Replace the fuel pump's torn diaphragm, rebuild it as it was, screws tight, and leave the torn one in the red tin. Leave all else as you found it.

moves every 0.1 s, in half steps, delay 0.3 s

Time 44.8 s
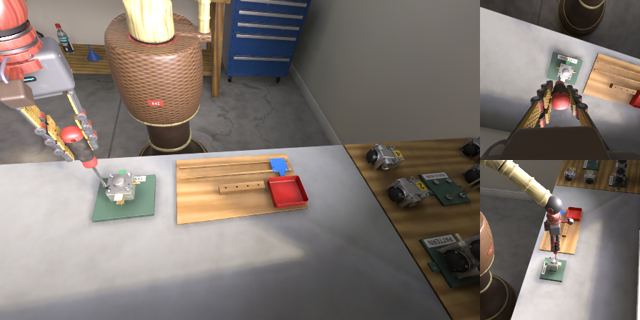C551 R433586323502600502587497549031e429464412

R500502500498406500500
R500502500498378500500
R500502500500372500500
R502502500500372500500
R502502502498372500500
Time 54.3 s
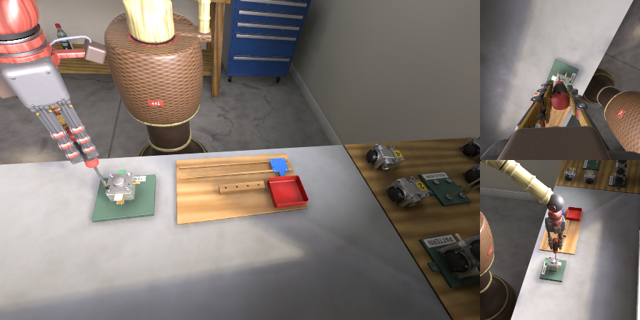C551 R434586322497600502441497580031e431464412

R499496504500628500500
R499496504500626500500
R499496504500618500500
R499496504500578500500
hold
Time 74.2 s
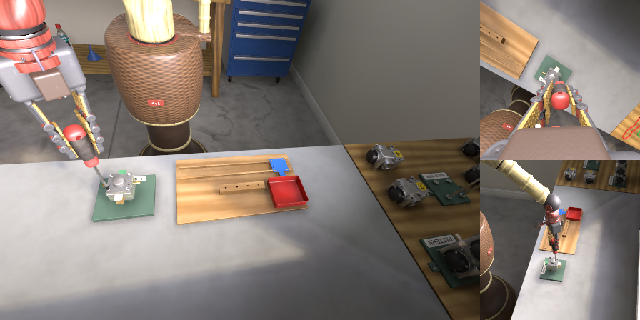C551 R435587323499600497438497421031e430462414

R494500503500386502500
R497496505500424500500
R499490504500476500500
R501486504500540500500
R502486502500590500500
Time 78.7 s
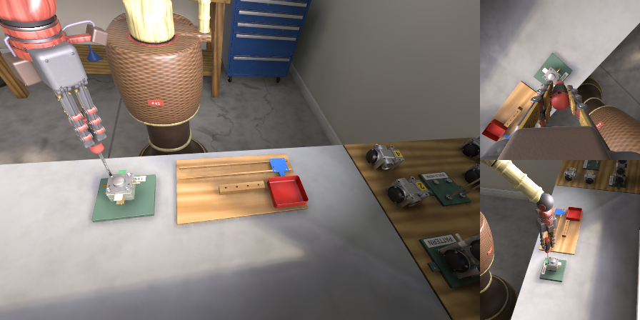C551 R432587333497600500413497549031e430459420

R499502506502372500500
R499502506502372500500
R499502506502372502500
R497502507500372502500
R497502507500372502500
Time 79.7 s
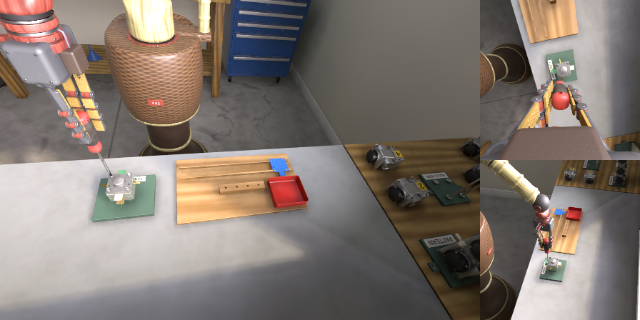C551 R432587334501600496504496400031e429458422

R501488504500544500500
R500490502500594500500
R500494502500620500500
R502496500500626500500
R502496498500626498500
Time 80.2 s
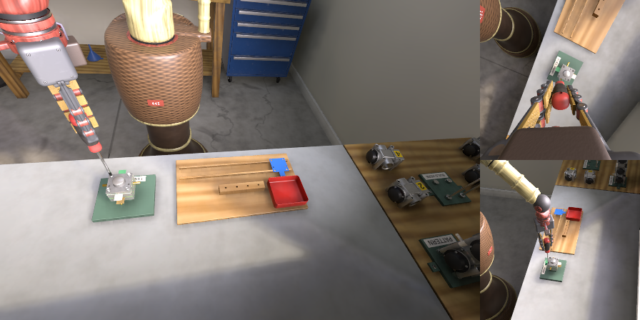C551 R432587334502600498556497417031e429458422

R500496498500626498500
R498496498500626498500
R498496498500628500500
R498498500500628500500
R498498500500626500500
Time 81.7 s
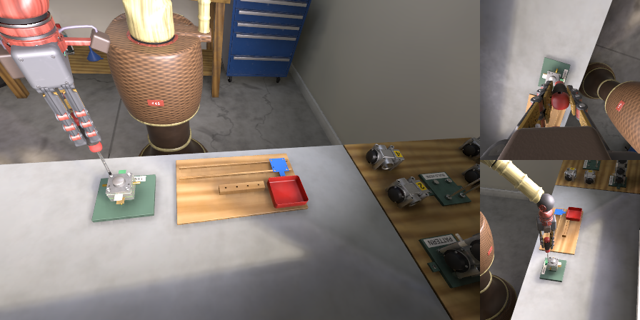C551 R431586333498600502460497592031e429459420

R499498506500626500500
R499496504500618500500
R499496504498578500500
Re499494486
R499496504500506500500
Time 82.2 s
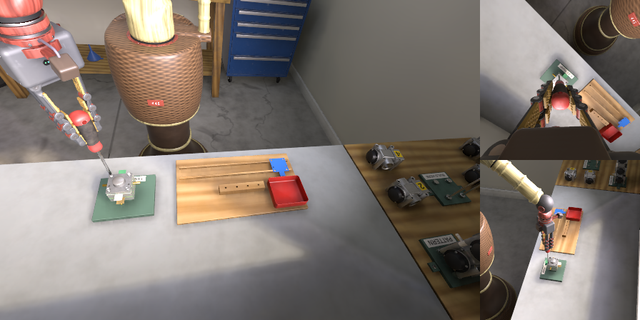C551 R431586333501600503565497576031e429459420

hold
hold
R498504502
R498510502500492500500
R500508500500450500500
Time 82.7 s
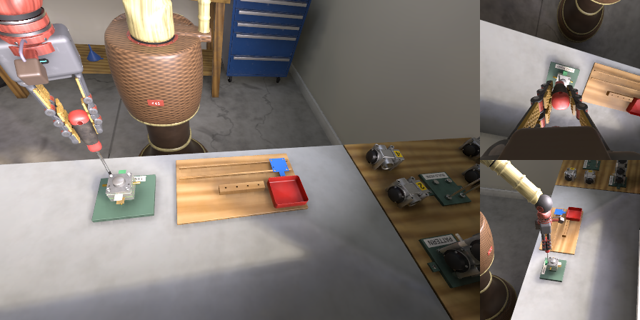C551 R431586334502600502587498549031e428458420

R498502498500404500500
R500502498500378500500
R500502500500372500500
R502502500498372500500
R502502502500372500500
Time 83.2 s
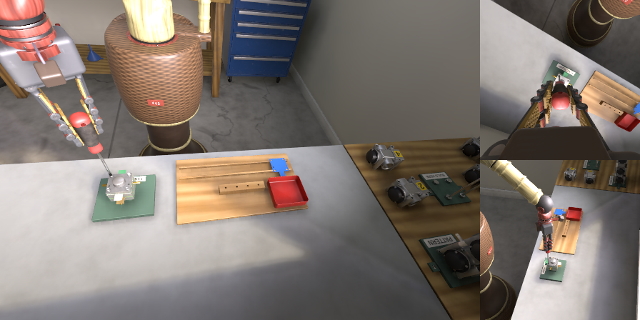C551 R431587333501600503567498574031e429459419

R502502502500372500500
R503502504500372500500
R503502504500372498500
R503502504500372500500
R501502504502372500500
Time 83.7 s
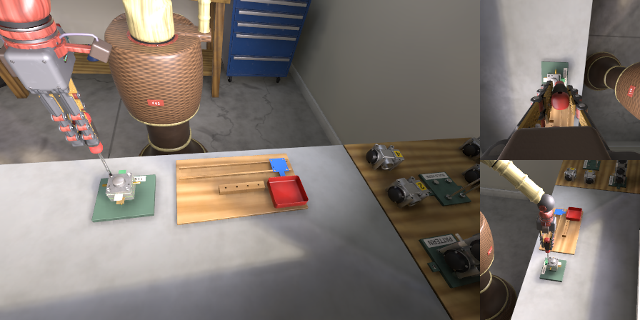C551 R432587332497600502463497593031e430459418

R501502506502372500500
R499502506502372500500
R499502506502372500500
R499502506502372500500
R499502506502372502500
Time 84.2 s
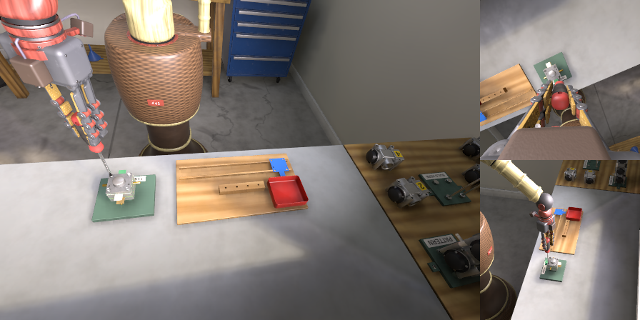C551 R432587333497600499400497507031e430458420

R499502506502372502500
R497502507502372502500
R497502507500370502500
R497502505500370502500
R497502505500372502500
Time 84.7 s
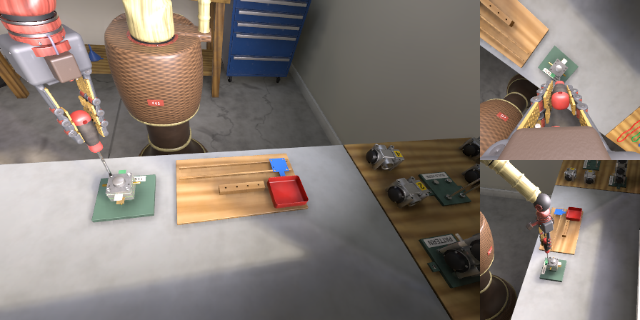C551 R432587333500600497450497414031e429458422

R496502503500380502500
R497496505500422502500
R499490504500476502500
R501490504500542500500
R502490502500594500500
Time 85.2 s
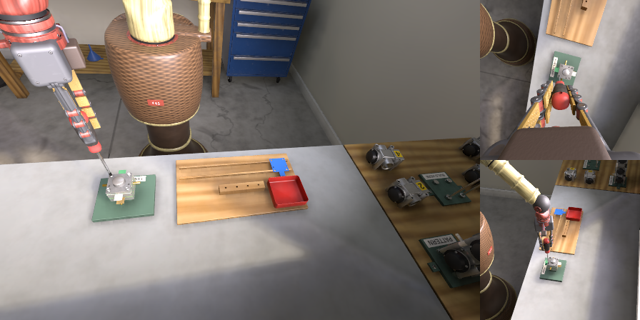C551 R432587334503600498555497416031e428458421

R502494502500620500500
R502496500500626500500
R500498498500626500500
R500496498500626500500
R500496498500626498500
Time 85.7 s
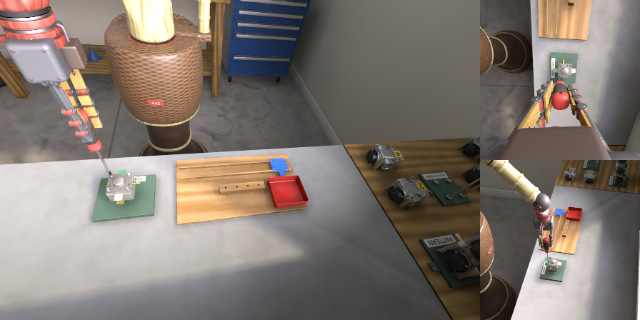C551 R432586334501600497517497402031e429457422

R498496500500628498500
R496496501500628498500
R496496501500626500500
R496496499500626500500
R496496501500628500500
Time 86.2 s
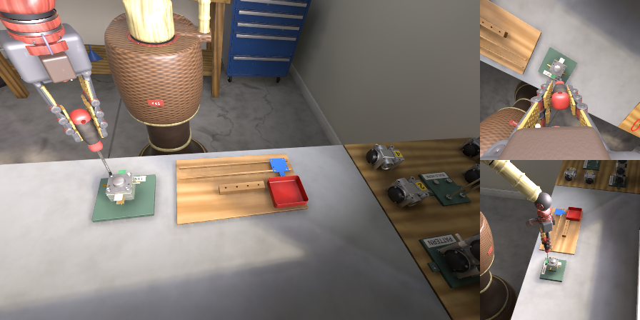C551 R433586333499600498419498441031e430458422

R496496501500628498500
R496496503500626498500
R494498503500626498500
R494498503500628500500
R497498505500628500500
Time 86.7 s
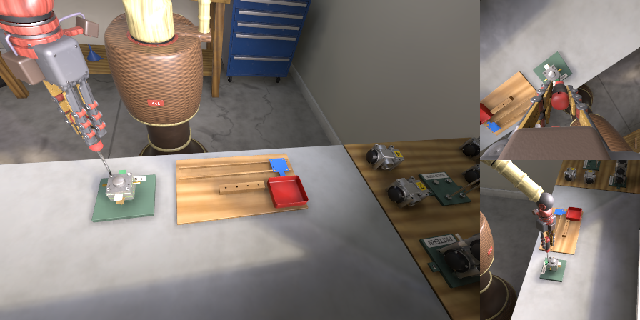C551 R432586333497600501412497547031e430459420

R499496504500626500500
R497496505500626500500
R497496505500626500500
R499496506500626498500
R499496506498618498500
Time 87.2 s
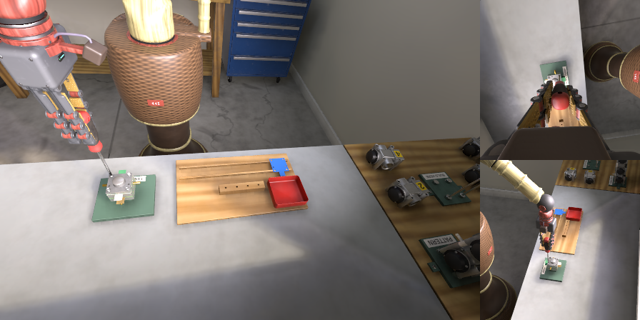C551 R431586333499600503504497600031e429459419

R499496504500578500500
R498496502500532500500
R500496500500506500500
hold
hold
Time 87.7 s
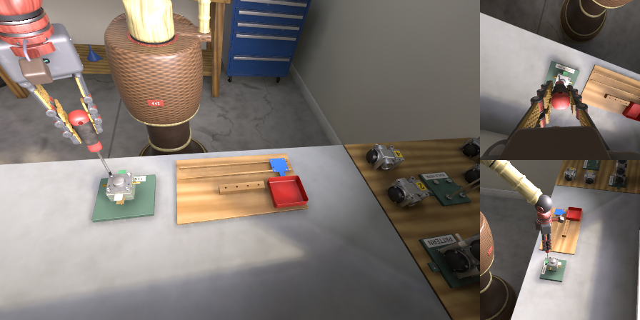C551 R431586334502600502584497555031e428459420

R498502502
R496508503500492500500
R498508500500450500500
R498504500500404500500
R500502498500380500500
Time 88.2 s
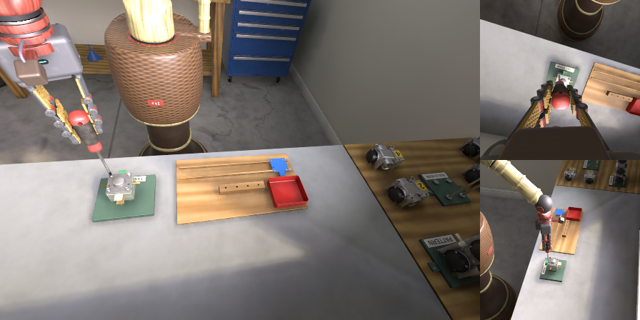C551 R431587333502600502587497549031e428459420

R500502500500374500500
R502502500498372500500
R502502502498372500500
R502502502500372500500
R503502504500372500500
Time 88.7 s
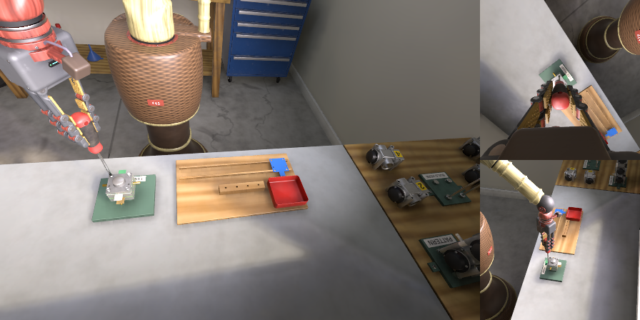C551 R431587333500600503529497596031e429460418

R503502504500372498500
R501502506500372498500
R501502506502372500500
R501502506502372500500
R501502506502372500500
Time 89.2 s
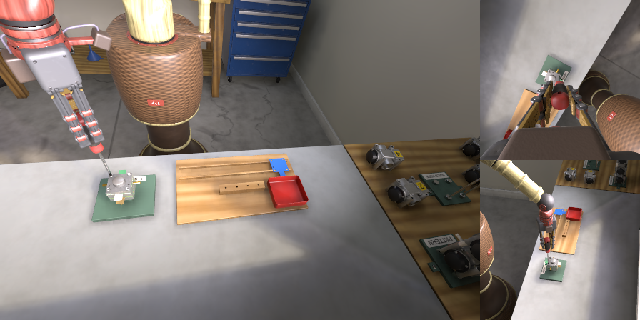C551 R432587332497600501434497575031e430459419

R499502506502372500500
R499502506502372500500
R497502507500372502500
R497502507500372502500
R497502507500372502500
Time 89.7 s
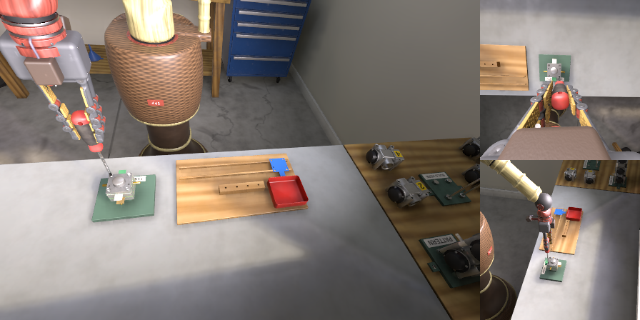C551 R432587333498600498404497473031e430458421

R497502505500372502500
R497502505500372502500
R495502505500372502500
R495500505500380502500
R497496505500422502500
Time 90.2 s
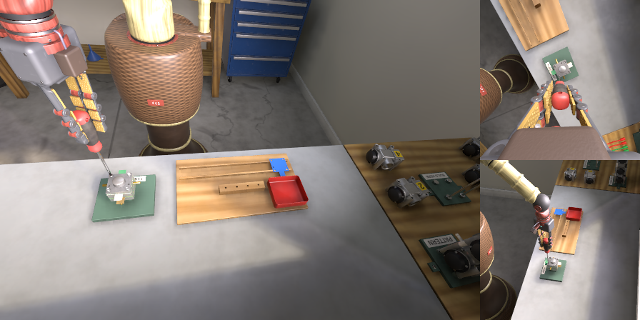C551 R432587334501600497493497400031e429458422

R501490504500476502500
R501488504500544502500
R501490504500594500500
R502496502500622500500
R502498500500626500500
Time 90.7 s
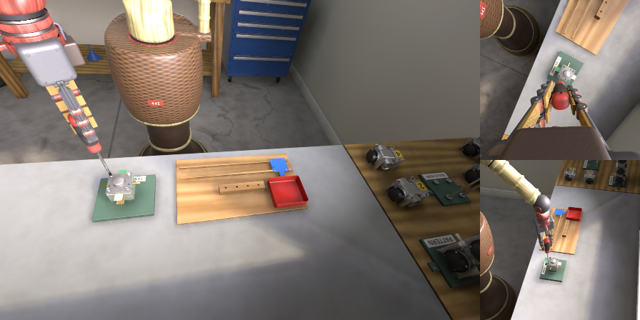C551 R432587334503600499565497424031e428458422

R502496498500626500500
R500496498500626498500
R498496500500626498500
R498496500500626500500
R498496500500628500500
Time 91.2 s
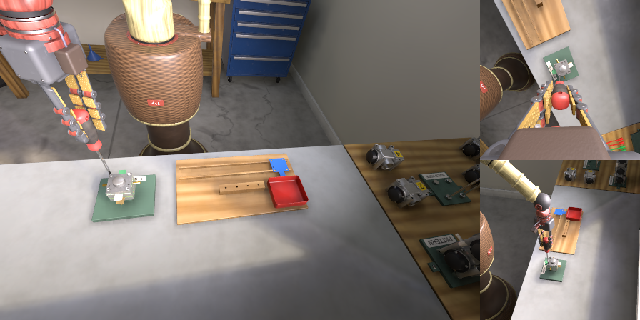C551 R432586333500600497473498404031e429458422

R498498498500628500500
R496498499500628498500
R496496499500626498500
R494494501500626500500
R494496503500626500500
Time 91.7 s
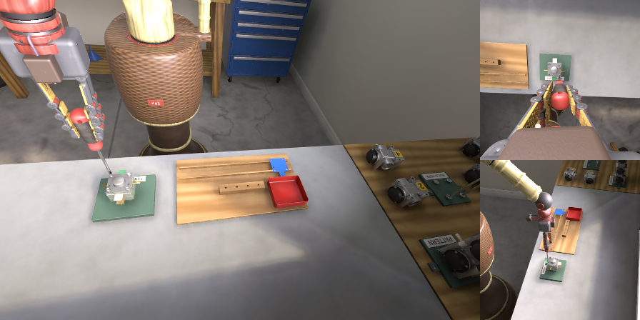C551 R432586333497600499402497482031e430458421

R496496503500628500500
R497498505500628498500
R497496505500626500500
R495496505500626500500
R497496505500626500500
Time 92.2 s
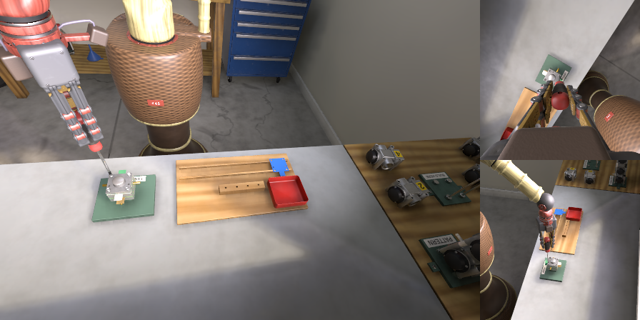C551 R432586332498600502441497580031e430459420

R497498505498628500500
R499496504498628500500
R499496504500618498500
R499496504500576498500
R499498504500532500500
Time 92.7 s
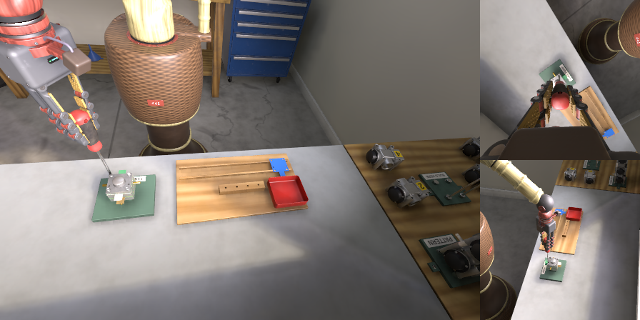C551 R431586333500600503547497588031e429459420

hold
hold
R498502502
R498508502500492500500
R498506500500450500500
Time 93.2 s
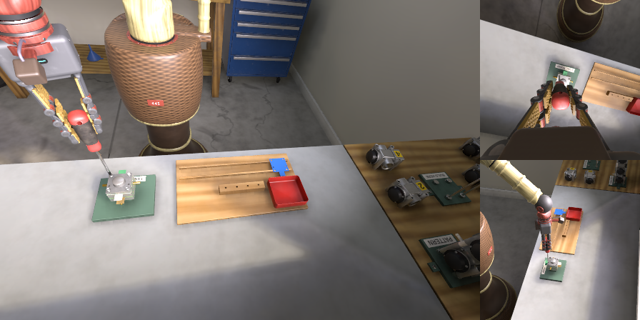C551 R431586334502600502587498549031e428459420

R498502500500404500500
R500502498500378500500
R502502500500372500500
R502502500500372500500
R502502502500372500500
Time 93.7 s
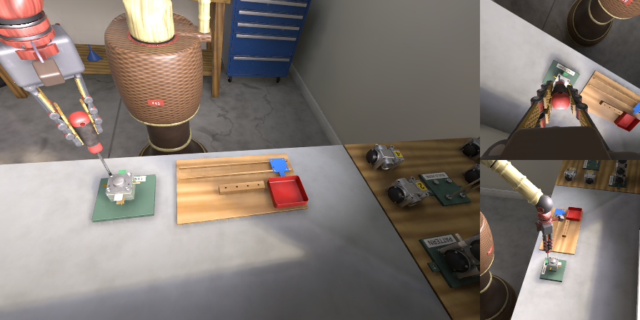C551 R431587333501600502567497575031e428460419

R502502502500372500500
R503502504500372500500
R503502504500372500500
R503502504502372500500
R501502504502372500500
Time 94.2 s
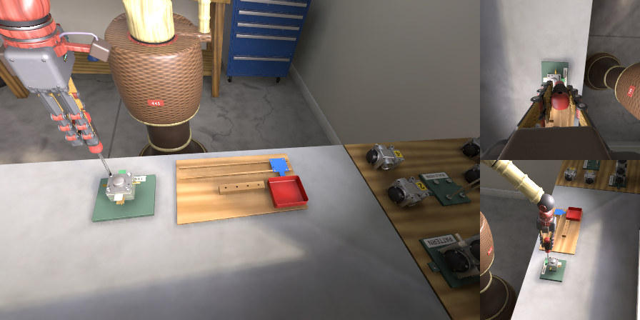C551 R432587333498600502473497596031e430460419

R501502504502372500500
R499502506502372500500
R499502506502372500500
R499502506502372500500
R499502506502372502500
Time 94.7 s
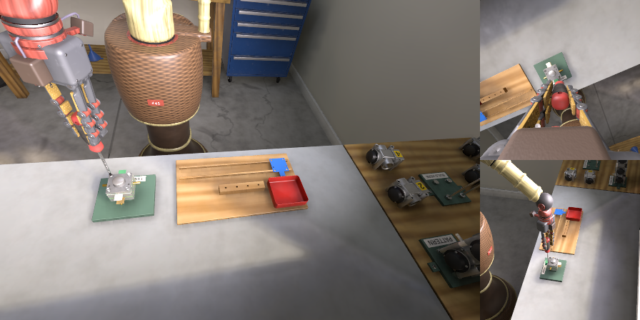C551 R432587333497600499402497518031e430459421

R499502506502372502500
R497502507500372502500
R495502507500370502500
R495502505500370502500
R496502503500372502500
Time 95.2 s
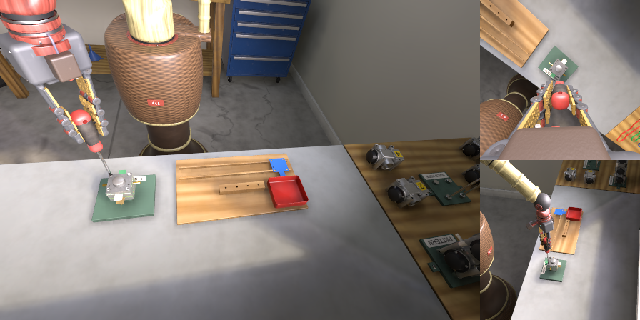C551 R432587333500600497450497414031e429458422

R496500503500380502500
R499496504500422502500
R501490504500476502500
R503488504500542500500
R503490504500594500500
